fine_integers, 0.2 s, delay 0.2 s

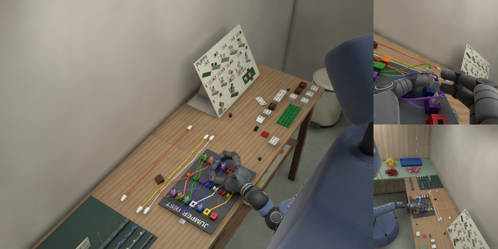R 662 -321 60, 98 -22 -3, -18 -87 47, 20, tips 0 -24 158, 15 19 160, -15 19 160. Base. Camera -80 654 1445, 49 -52 -69, -73 -68 -1
66151,-32066,5971,19496,2594,17856,2042,0,-2385,15832,1517,1892,16000,-1517,1921,15997,0,0,0

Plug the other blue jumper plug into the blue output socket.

65760,-31944,6747,19464,2595,17875,1902,0,-2217,15832,1517,2023,16000,-1517,1927,15985,-1,0,-3
